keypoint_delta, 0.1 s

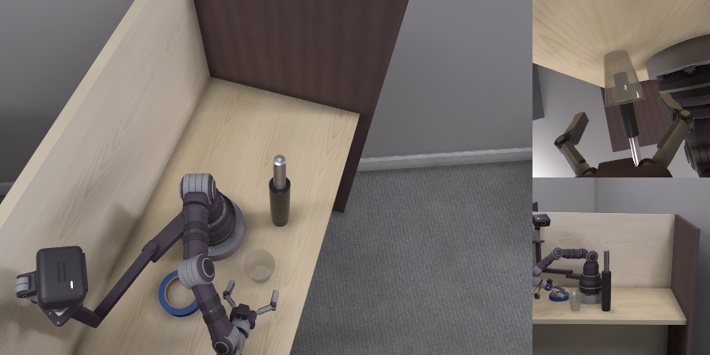R -61 1037 255, 23 46 86, -97 4 24, 92. Camera 1127, -3 89 46, 100 3 0

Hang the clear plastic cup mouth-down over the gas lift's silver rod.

R490512501511485496516479511
